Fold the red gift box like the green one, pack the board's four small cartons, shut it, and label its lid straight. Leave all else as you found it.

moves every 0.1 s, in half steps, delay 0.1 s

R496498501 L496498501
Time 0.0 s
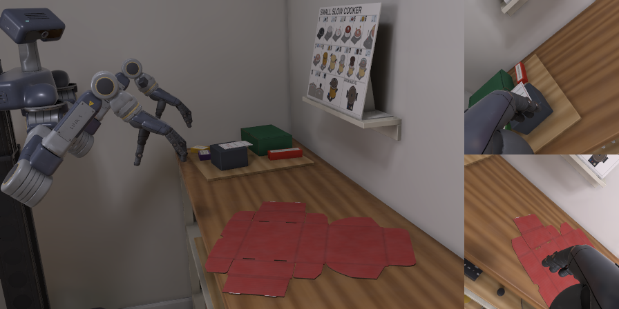C516 R445586551500600500597500523096t515488623i521606624m504606625r487607622l472604602e369587522 L441587654500600500403500477096t515512623i521394624m504394625r487393622l472396602e364588630

B500498499
R499498502 B501493498
L498500500 B502486495
B503479492
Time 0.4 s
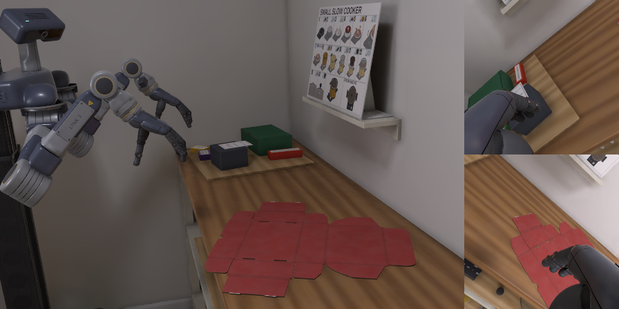C516 R446586548500600500597500523096t515488623i521606624m504606625r487607622l472604602e369587519 L442587651500600500403500477096t515512623i521394624m504394625r487393622l472396602e365588627

B503472490
B504466488
B504460486
B505455484
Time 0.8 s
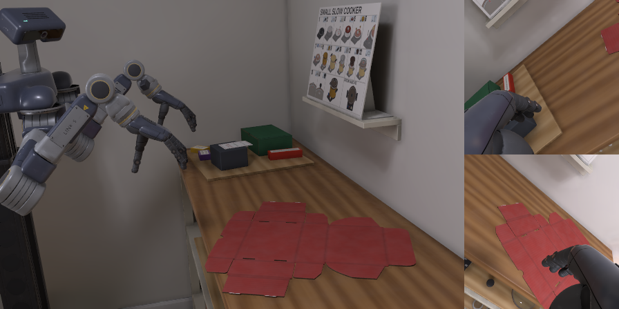C516 R447586532500600500598500520096t515488623i521606624m504606625r487607622l472604602e369588508 L447587635500600500402500480096t515512623i521394624m504394625r487393622l472396602e368589617

B505451483
B506447481
B506444480
R496498501 B506442480
